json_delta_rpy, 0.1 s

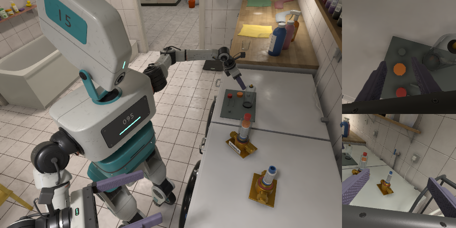R 381 -156 1226, 47 87 -17, 88 -44 20, 128. L 245 770 925, 36 36 -86, 72 -70 1, 54. Base. Camera 602 -267 1702, -50 53 -69, 78 62 -10

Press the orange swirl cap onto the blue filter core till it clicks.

{"left": {"position": {"x": -1.0, "y": 0.8, "z": -8.6}, "rotation": {"roll": -0.1, "pitch": 0.0, "yaw": 0.5}}}
